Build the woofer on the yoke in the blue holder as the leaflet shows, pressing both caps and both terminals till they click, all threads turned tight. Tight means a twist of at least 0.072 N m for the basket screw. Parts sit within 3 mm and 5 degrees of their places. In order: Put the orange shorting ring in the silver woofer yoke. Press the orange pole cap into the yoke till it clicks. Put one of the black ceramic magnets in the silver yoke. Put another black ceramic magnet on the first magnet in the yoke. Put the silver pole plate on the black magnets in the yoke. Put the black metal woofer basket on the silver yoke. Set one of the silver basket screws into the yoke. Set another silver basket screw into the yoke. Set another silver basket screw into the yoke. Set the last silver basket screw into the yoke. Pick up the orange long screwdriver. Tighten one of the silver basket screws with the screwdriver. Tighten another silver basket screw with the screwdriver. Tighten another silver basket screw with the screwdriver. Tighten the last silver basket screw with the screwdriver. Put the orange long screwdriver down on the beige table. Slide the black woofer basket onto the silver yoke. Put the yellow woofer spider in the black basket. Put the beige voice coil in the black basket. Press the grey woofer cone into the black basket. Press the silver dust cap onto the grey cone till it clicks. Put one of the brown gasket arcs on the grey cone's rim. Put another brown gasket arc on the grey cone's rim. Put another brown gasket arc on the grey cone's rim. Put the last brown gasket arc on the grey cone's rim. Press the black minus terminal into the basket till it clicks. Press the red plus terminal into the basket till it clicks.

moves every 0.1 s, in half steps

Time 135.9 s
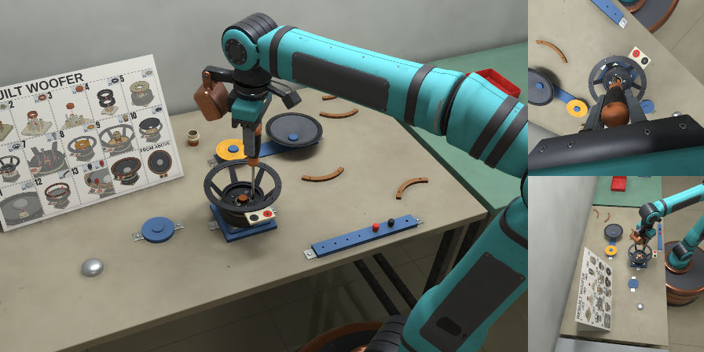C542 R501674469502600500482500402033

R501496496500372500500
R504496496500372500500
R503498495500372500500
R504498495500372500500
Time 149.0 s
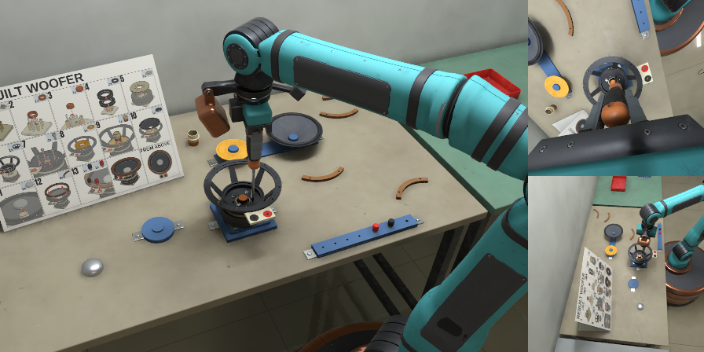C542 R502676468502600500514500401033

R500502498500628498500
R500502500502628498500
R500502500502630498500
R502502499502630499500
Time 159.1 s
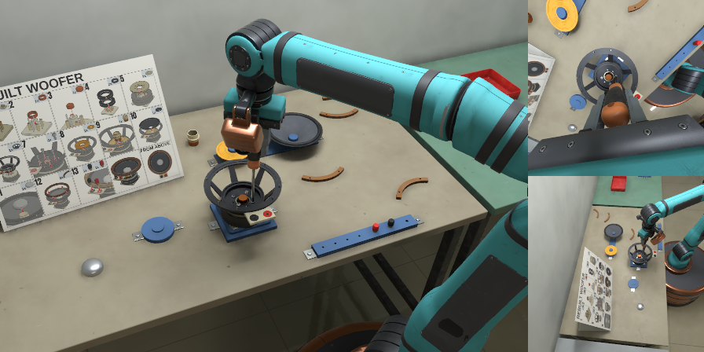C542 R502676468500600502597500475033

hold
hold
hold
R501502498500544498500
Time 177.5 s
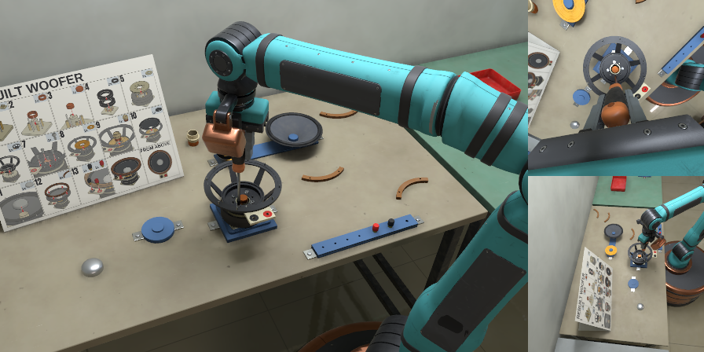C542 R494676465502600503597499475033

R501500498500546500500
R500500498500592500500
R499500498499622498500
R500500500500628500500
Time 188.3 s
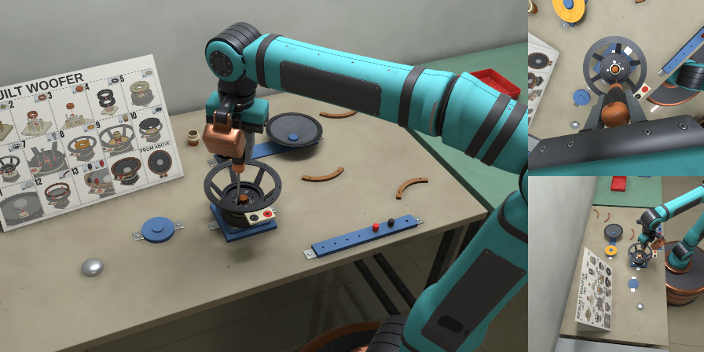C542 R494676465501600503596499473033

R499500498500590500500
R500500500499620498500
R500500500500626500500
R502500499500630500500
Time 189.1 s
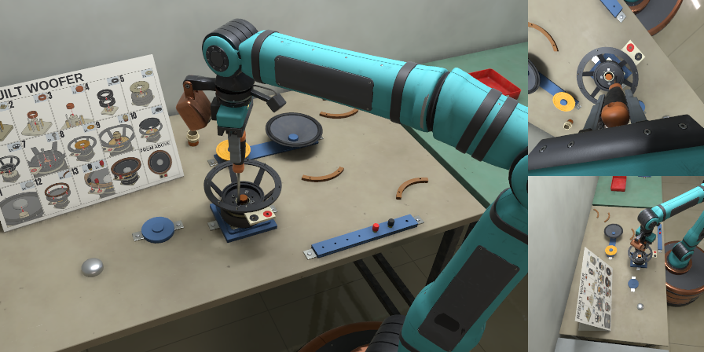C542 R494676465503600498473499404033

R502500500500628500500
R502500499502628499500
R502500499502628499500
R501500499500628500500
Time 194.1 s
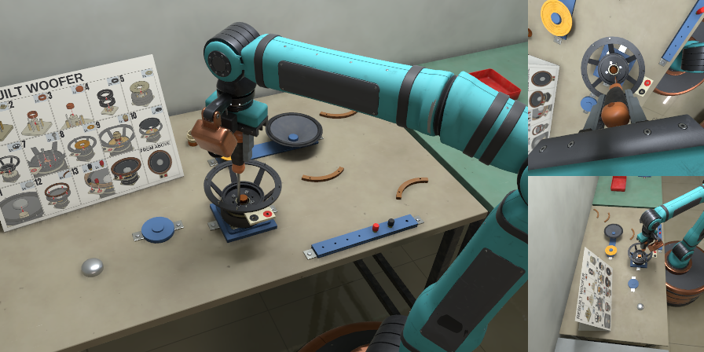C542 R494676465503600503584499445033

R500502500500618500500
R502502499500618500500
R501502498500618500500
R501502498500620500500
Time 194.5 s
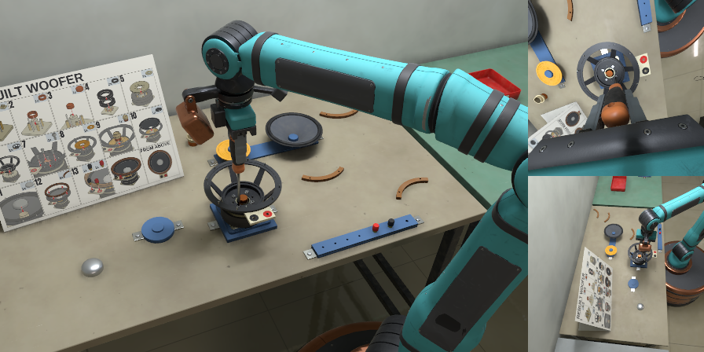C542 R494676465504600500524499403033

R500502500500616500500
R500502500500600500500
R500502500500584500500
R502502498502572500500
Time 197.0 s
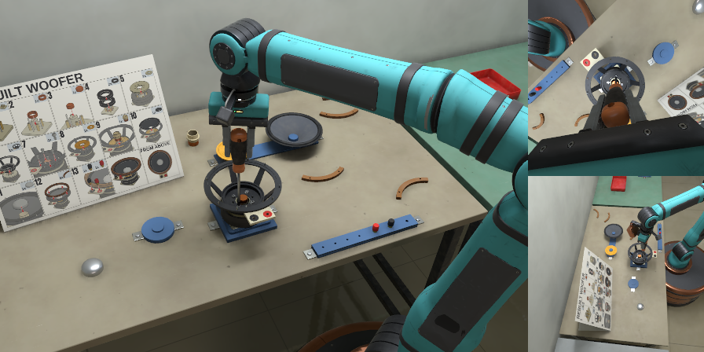C542 R494676465499600496400499503033

R500480498500454500500
R500484500500410500500
R500490500498382500500
R500490500498372500500
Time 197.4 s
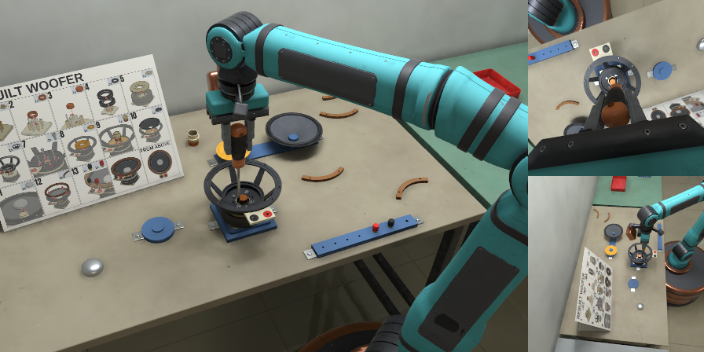C542 R494673466501600496410499457033

R503492504500372500500
R506494509500372500500
R509496516498374501500
R510498518498376501500
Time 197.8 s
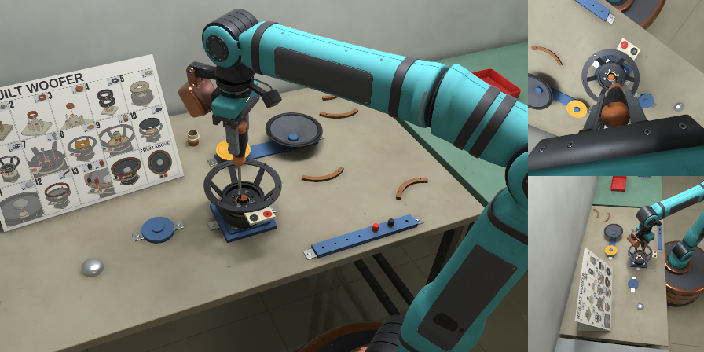C542 R494672467504600498471499404033

R512498519501378502500
R512498521502378500500
R512498521500378500500
R513498521500378500500
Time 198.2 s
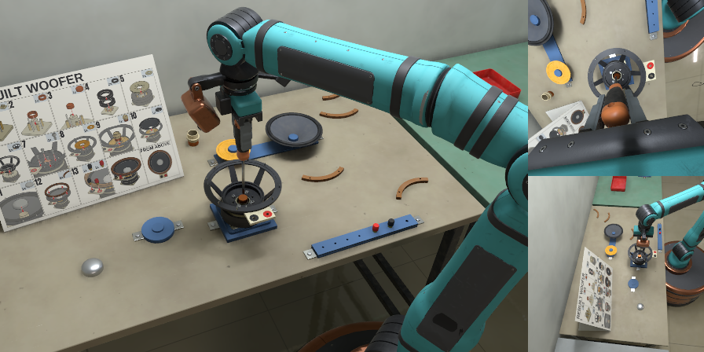C542 R496672471504600501547499412033

R512498520500378500500
R510496516500376500500
R509498511502376499500
R507498505502378499500
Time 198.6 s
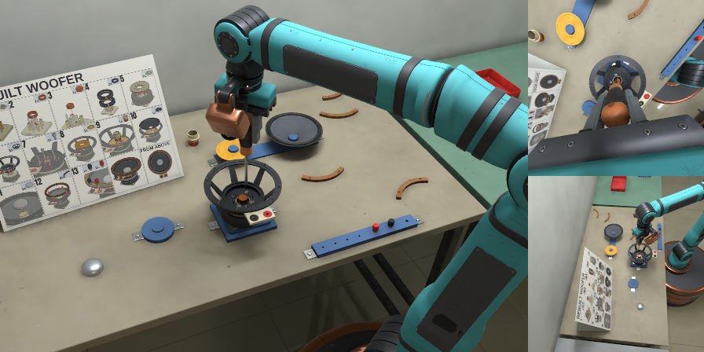C542 R498673475502600504596499472033

R505500503500378500500
R504504502500378500500
R504506500500398500500
R503502499501438498500
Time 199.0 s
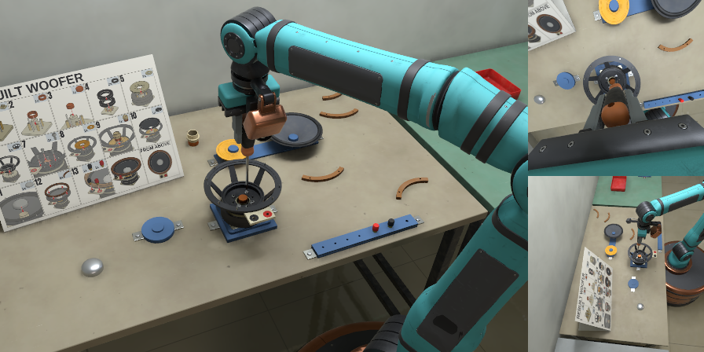C542 R499674475498600504589500546033

hold
hold
hold
hold
R502500497501500503500
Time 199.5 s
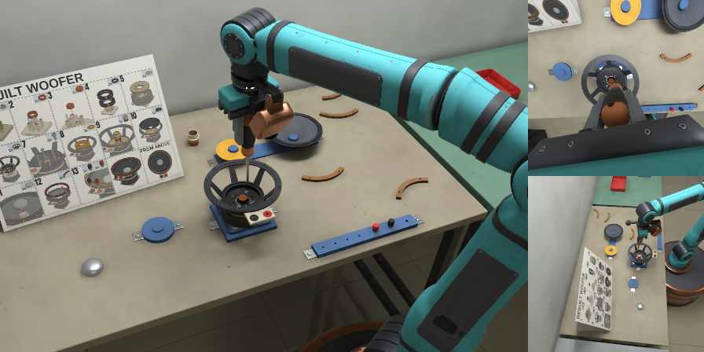C542 R499674475499600504584499555033

R502504497
R502506497502500501500
R501508498
R501510498
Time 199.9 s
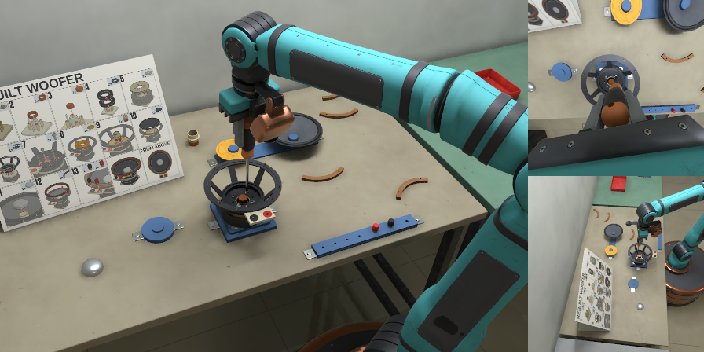C542 R499675475498600505583499555033

R501508498
R501498498
hold
hold
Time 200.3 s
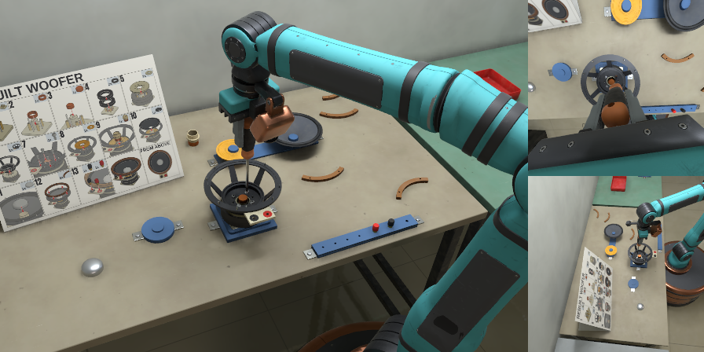C542 R499675475498600505584499555033

hold
hold
hold
R501500498500542500500
R499502497500586500500
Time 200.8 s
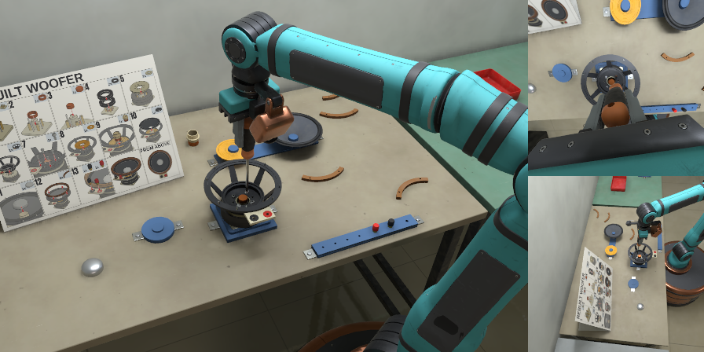C542 R499675475498600505587499549033

R498502499500614500500
R498502499500620500500
R498500500500622500500
R500500500500624500500
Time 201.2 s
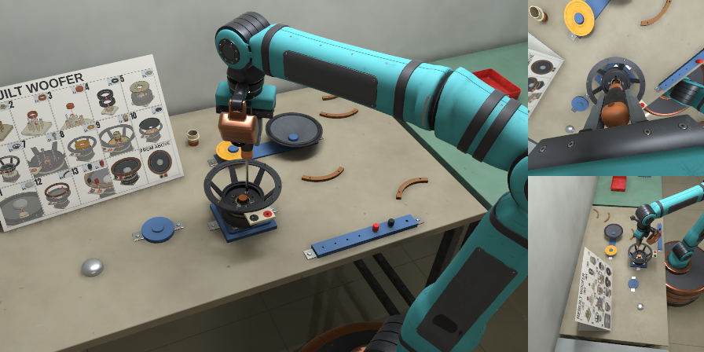C542 R498675475502600505599499486033

R500500500500626500500
R500500500501628502500
R500500500500628500500
R500500500500630500500
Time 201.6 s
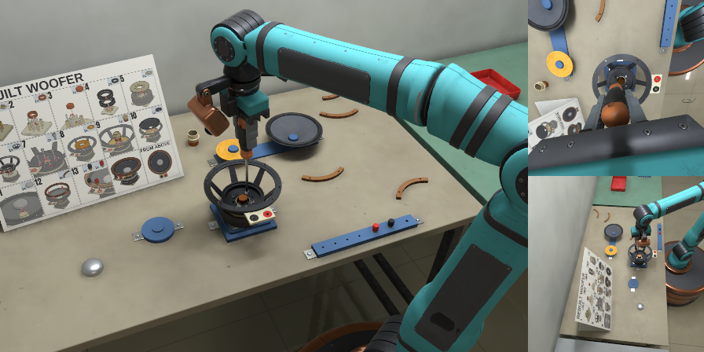C542 R498675476505600502548499413033

R502500501500632500500
R502500501500634500500
R502500500500634500500
R502500500500632500500
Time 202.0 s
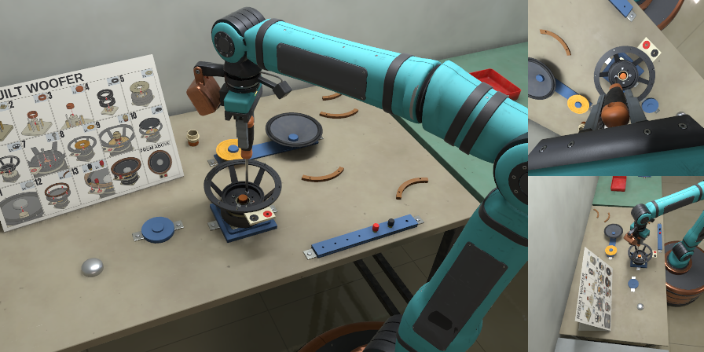C542 R498675476505600497465499406033

R502500499500632500500
R503502501500632500500
R503502500500632500500
R503500499500630500500
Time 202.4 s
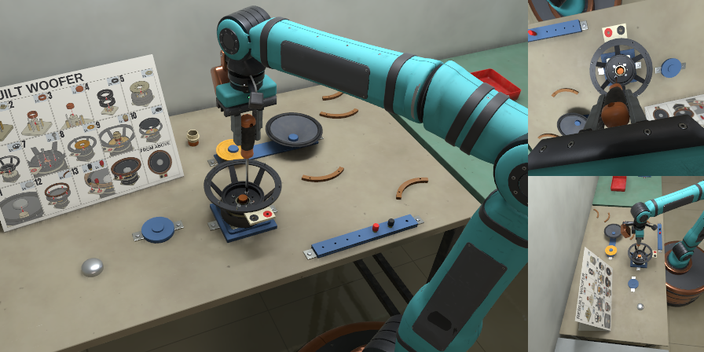C542 R498675476502600495411499455033

R503500499500628500500
R502500498500628500500
R504500498500628500500
R503500497501628502500
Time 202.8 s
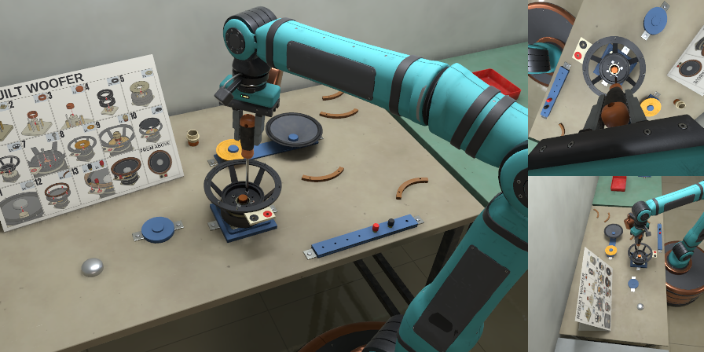C542 R499676476497600495411500545033

R503500496501626502500
R502500496500624500500
R501500496500622500500
R502500496500622500500
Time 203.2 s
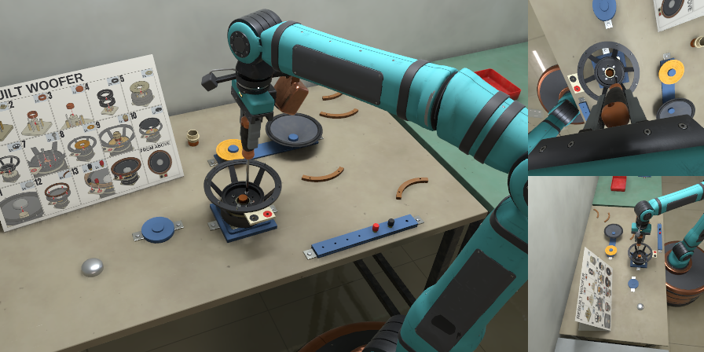C542 R499676476495600499461499592033

R501500496500620500500
R500496496500590500500
R500490498
R502488500500484500500
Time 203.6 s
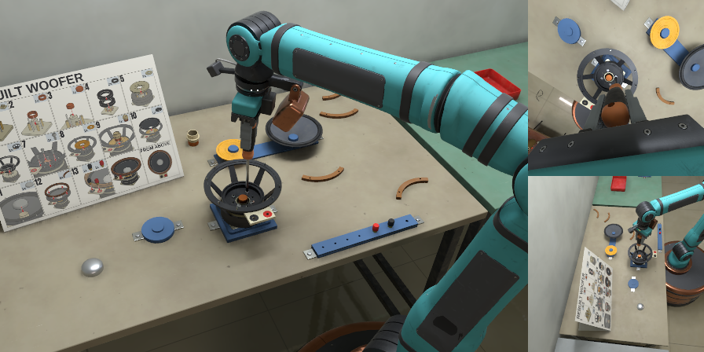C542 R499675476495600502529499596033

R502490499500428500500
R502494500500394500500
R500496500500380500500
R500496502500378502500
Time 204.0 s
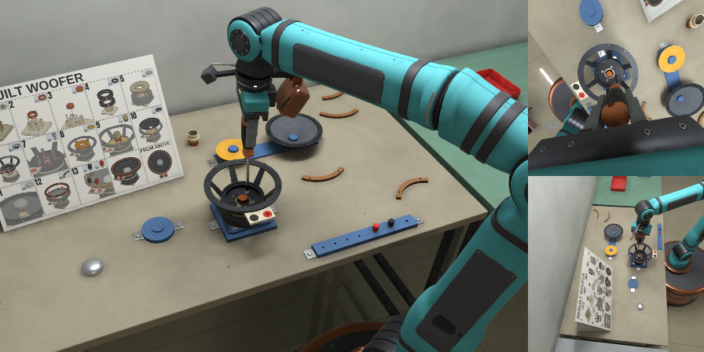C542 R499674476495600499473499596033

R499498502502376501500
R500498500502376501500
R498498499500374500500
R499498498500374500500
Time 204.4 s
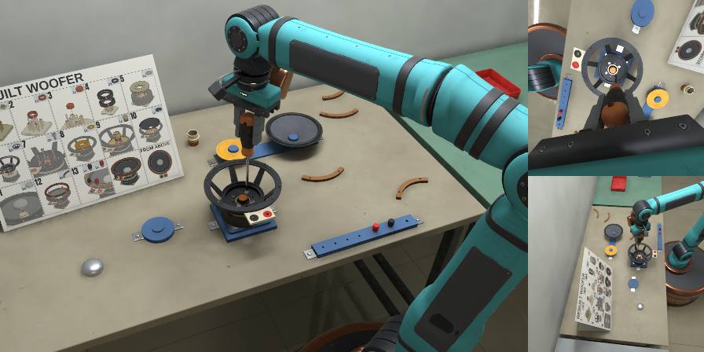C542 R499674476496600496417499556033

R497498499500372500500
R499496498501372502500
R500496498500370502500
R498498498500368500500
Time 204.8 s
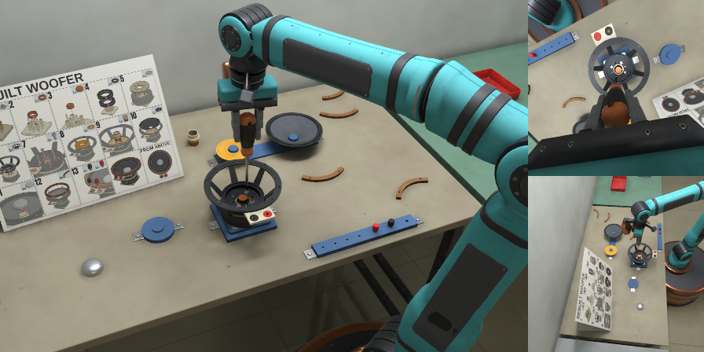C542 R498674476500600495403499477033

R499498497500368500500
R499498494500366500500
R501498496500366500500
R501498494500366500500
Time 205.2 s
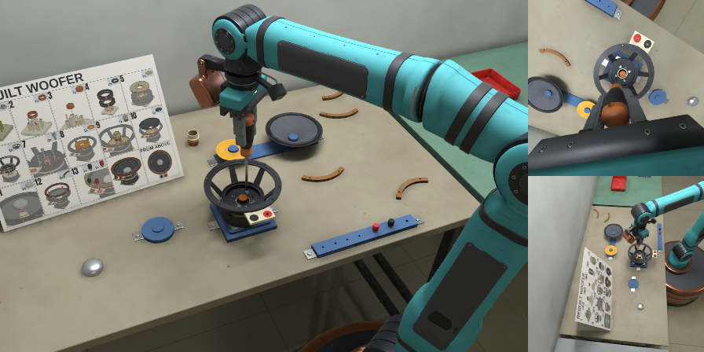C542 R498674476505600498464499407033

R500498496498370501500
R501496496498372500500
R502496496500372500500
R503496497500372500500
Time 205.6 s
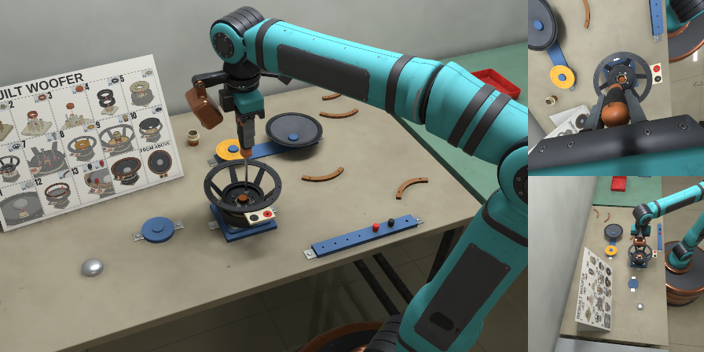C542 R498674476505600501536499407033

R505498496500372500500
R505498497500374500500
R503502497500406500500
R502508499500450500500
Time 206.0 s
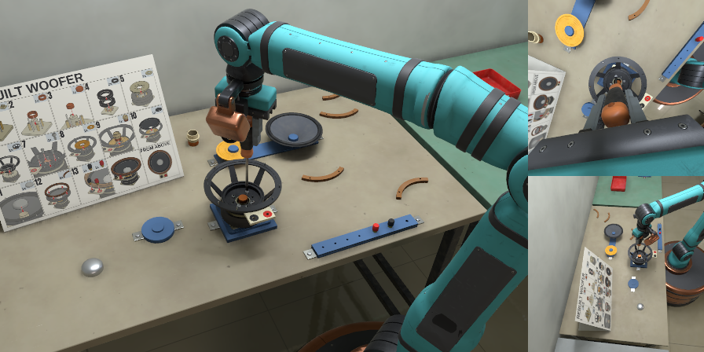C542 R498674475502600505595499468033

R502510499
hold
hold
R500502500500546500500
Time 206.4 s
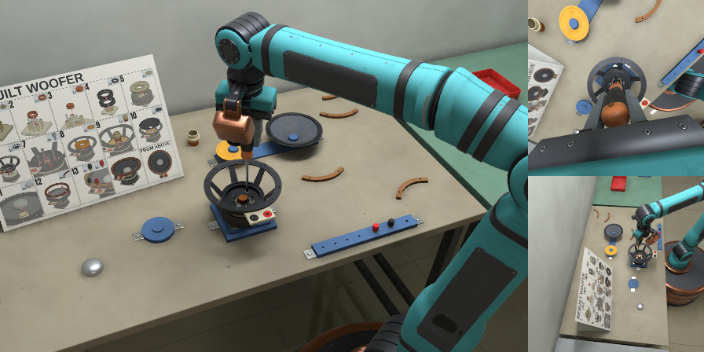C542 R498676475502600505597499475033

R498502501500592500500
R498502501500622500500
R500502500502628499500
R501502502500630500500
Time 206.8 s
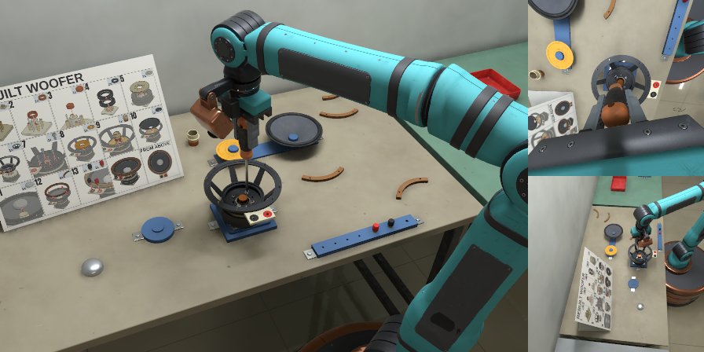C542 R498676476505600502561499421033

R502502501500630500500
R502502501500630500500
R502502499502632499500
R502502498502634500500
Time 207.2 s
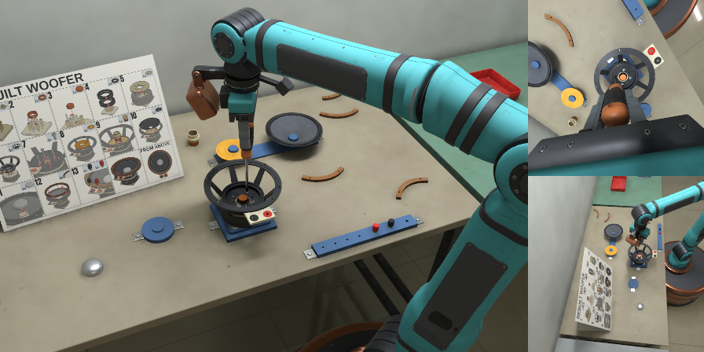C542 R498676476505600498482499402033

R504502499500636500500
R504502500500636500500
R503502501499632498500
R503502497499630499500
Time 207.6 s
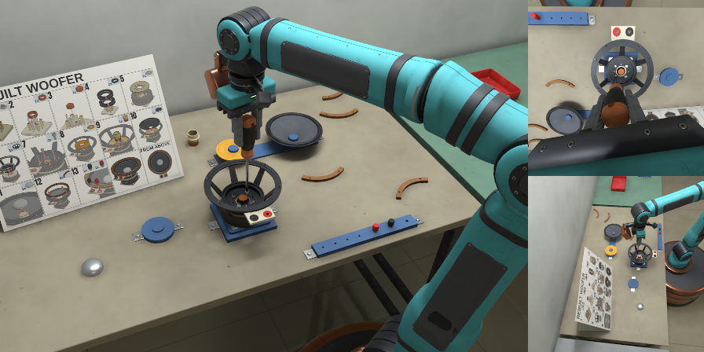C542 R498676476501600495414499449033

R502502497500630500500
R503502497500630500500
R502502496500630500500
R502502498500630500500
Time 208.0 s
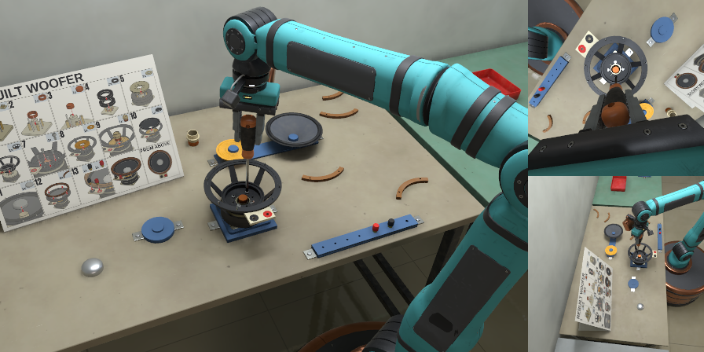C542 R499676476497600495404499529033

R501502496500630500500
R501502497500628500500
R502502496500626500500
R501502496499624502500
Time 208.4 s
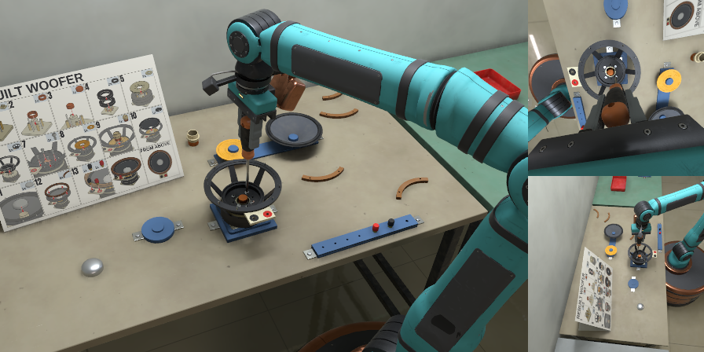C542 R499676476495600499455499589033

R500502496500624500500
R499502496500618500500
R500496498500584500500
R502490498500538502500
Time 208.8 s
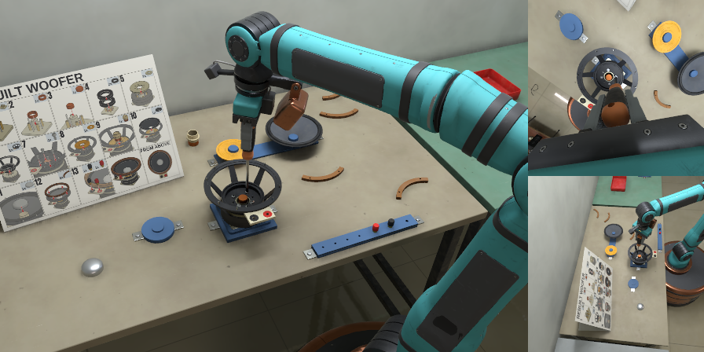C542 R499676476496600502524499597033

R502488500500474502500
R502490499501422502500
R502494500500390500500
R500498500500380500500
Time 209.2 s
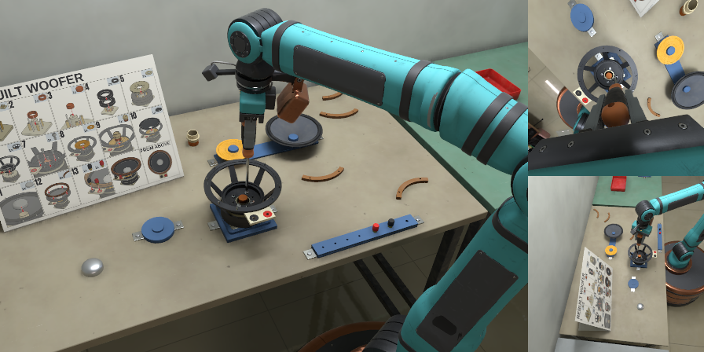C542 R499675476495600500488499599033

R500498500500378500500
R500498500500376500500
R500498500502374501500
R500498500502372501500
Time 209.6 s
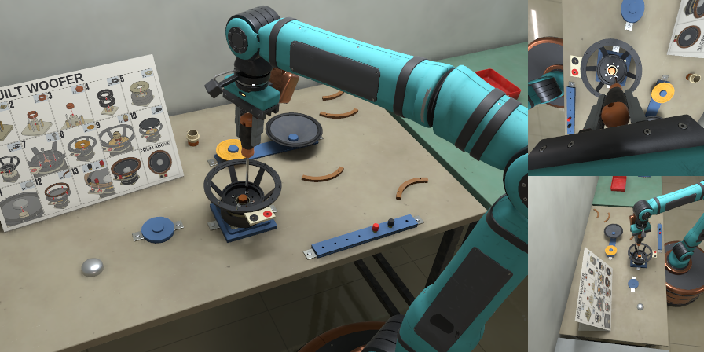C542 R499675476496600497427499569033

R500498500500372500500
R500498500500372500500
R500496498500374500500
R500496498500374502500
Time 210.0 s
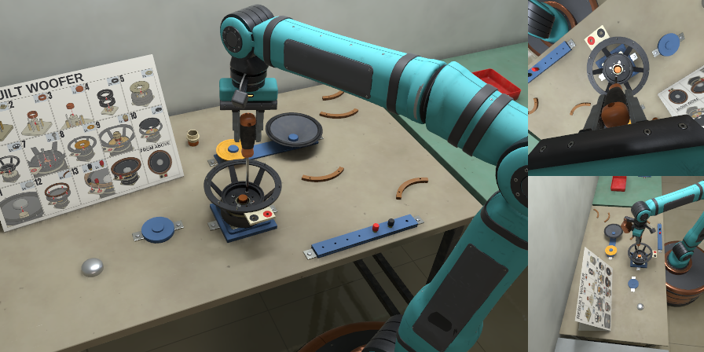C542 R498675476500600495401499483033

R498496498500372500500
R499498497500370500500
R498498496500368500500
R501498496499368501500
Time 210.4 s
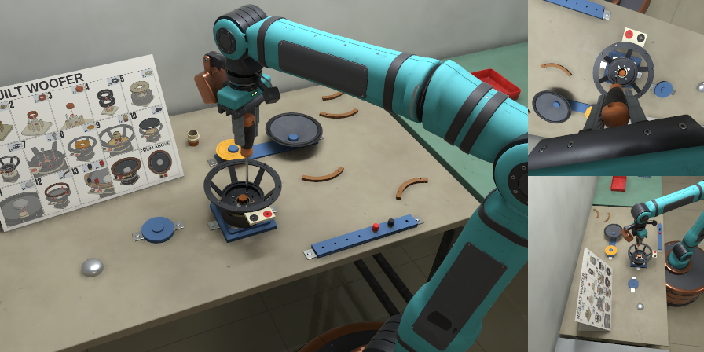C542 R498675476504600497447499415033

R501498497498366501500
R501498497500368500500
R501498496500370500500
R503496494500372500500
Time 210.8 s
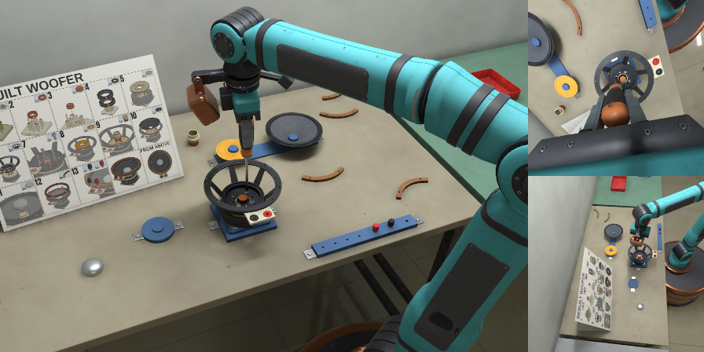C542 R498675476505600501529499404033

R503496497500374500500
R504496497500374500500
R503498497500376500500
R503502498500410500500
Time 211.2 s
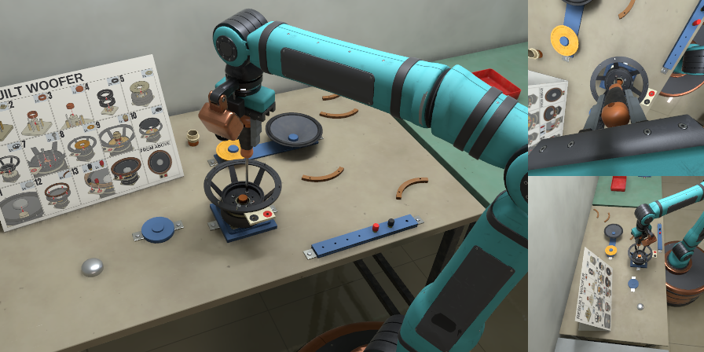C542 R498675475503600504590499455033

R501510497500454500500
R502510499
hold
hold
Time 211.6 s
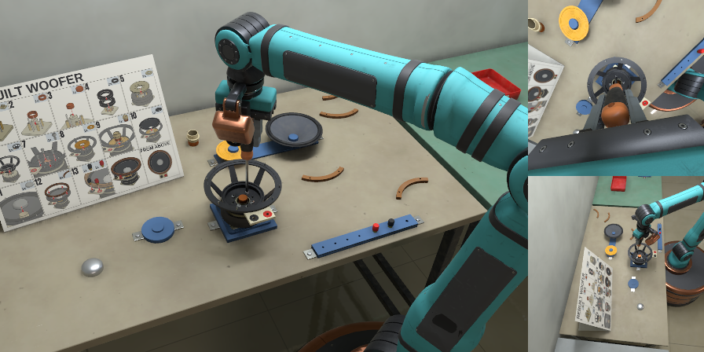C542 R498676475502600505597499474033

hold
R499502498500546500500
R498502501500592500500
R498502501500622500500
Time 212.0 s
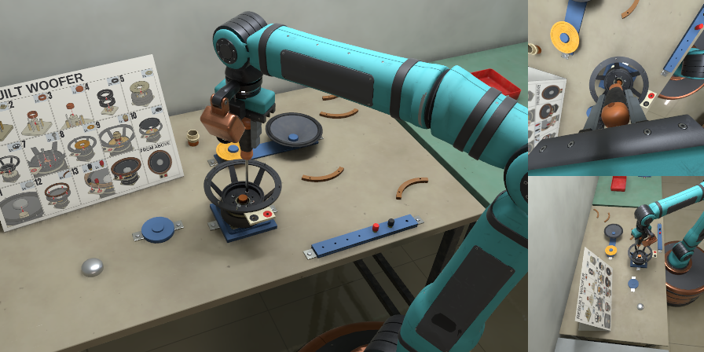C542 R498676476504600503582498443033

R498502501500628500500
R500502500503628500500
R502502501502630501500
R502502501502630501500
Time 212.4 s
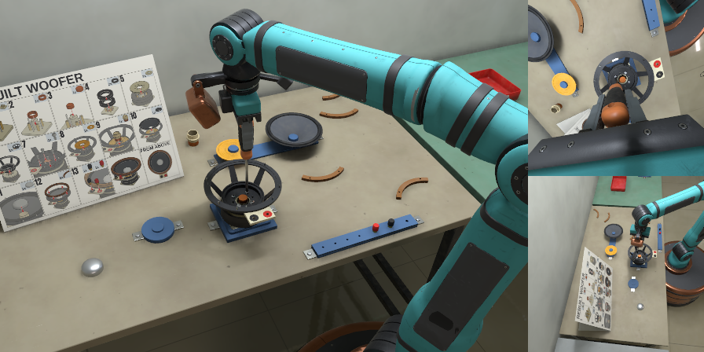C542 R498676476506600499514499401033

R504502501500634500500
R502502500502634500500
R504502499502636500500
R504502498502634499500
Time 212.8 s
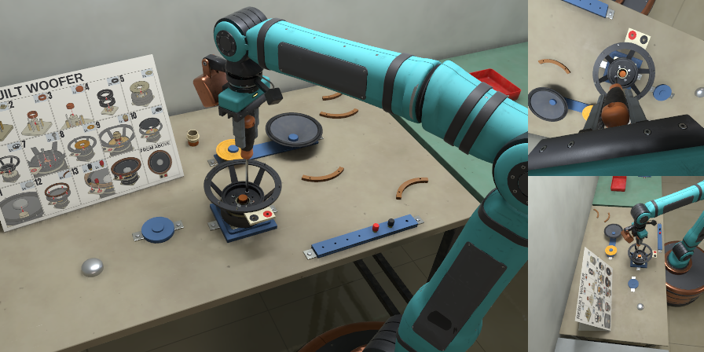C542 R498676476503600496434499425032

R504502499500632500500
R504502498500630500500
R504502498500630500500
R503502497501630498500
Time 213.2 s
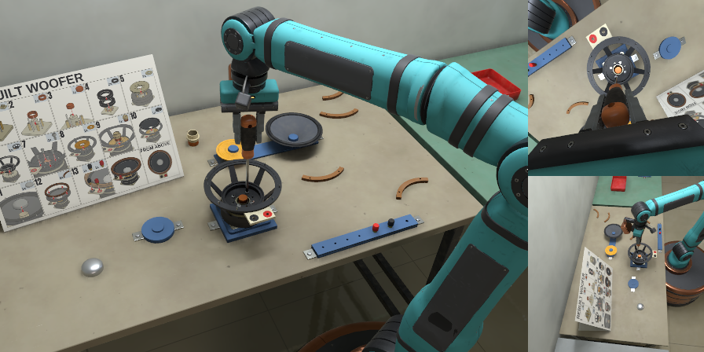C542 R499676476499600495400499498033

R502502496500630498500
R502502496500630500500
R503502495500630500500
R503502496500628500500
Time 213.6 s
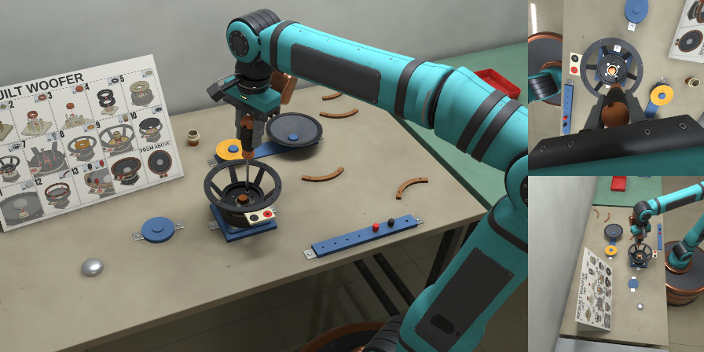C542 R499676476495600498431498572033

R502502496500626500500
R500502497498626499500
R500502496498624499500
R499500496500618500500
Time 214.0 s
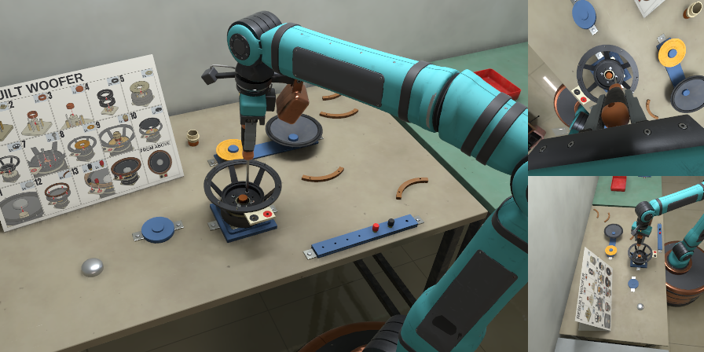C542 R499676476495600501503499600032

R500496496500584500500
R502490498500538500500
R502488500498474500500
R502490499500422500500
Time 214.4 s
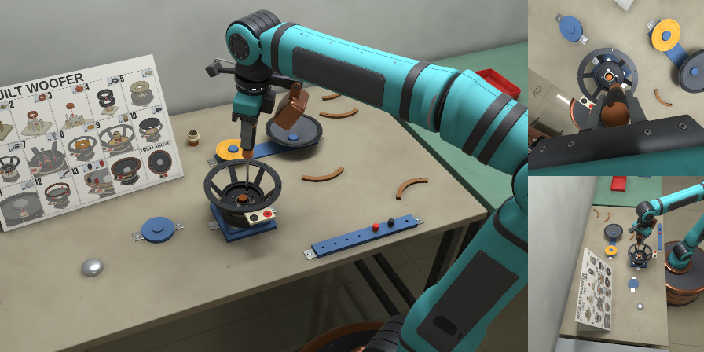C542 R499675476495600501516499599033

R502494500500390502500
R502496500500380502500
R502496500500378500500
R499498502502376501500
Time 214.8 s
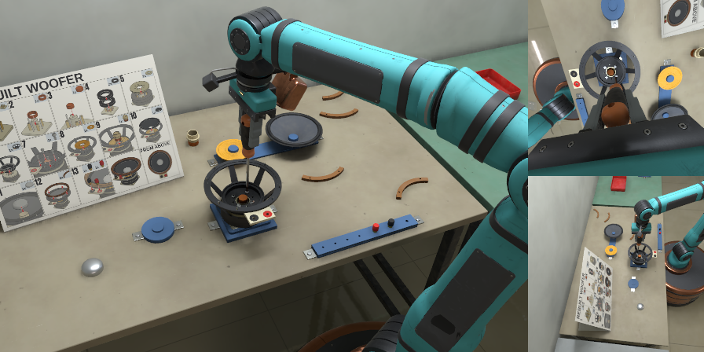C542 R499674476495600497443499582033

R499498502502374501500
R500498500500372500500
R500498500500372500500
R500498500500372500500
